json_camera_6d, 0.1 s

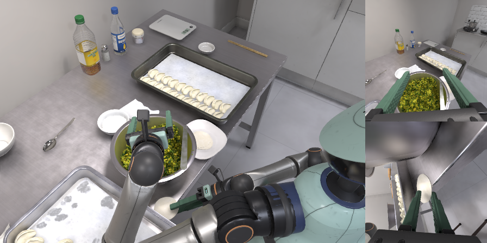R -20 281 993, -87 39 30, 48 54 69, 23. L -82 -9 807, -5 -45 89, 98 -18 -3, 80. Camera 1687, 3 -66 -75
{"right": {"position": [-0.020, 0.281, 0.993], "rotation": [-0.109, -0.745, 0.658, 0.480, 0.541, 0.691], "gripper": 0.023}, "left": {"position": [-0.082, -0.009, 0.807], "rotation": [-0.174, -0.878, -0.447, 0.984, -0.177, -0.034], "gripper": 0.080}}

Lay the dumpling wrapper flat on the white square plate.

{"right": {"position": [-0.020, 0.281, 0.993], "rotation": [-0.109, -0.746, 0.657, 0.479, 0.540, 0.692], "gripper": 0.020}, "left": {"position": [-0.082, -0.009, 0.807], "rotation": [-0.173, -0.878, -0.447, 0.984, -0.177, -0.034], "gripper": 0.080}}
